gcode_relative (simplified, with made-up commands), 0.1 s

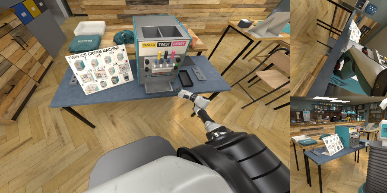R 487 -493 736, 94 -22 -26, 22 97 0, 12, tips 15 28 124, 15 66 126, 6 44 65, -10 40 58, -21 40 53. Base. Head -20 52. Camera 95 -31 1386, 52 -21 -83, -34 -94 2

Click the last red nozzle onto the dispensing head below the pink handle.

G91 G1 X0.0 Y-0.8 Z8.2 A0.0 B0.0 C0.0 S0.0
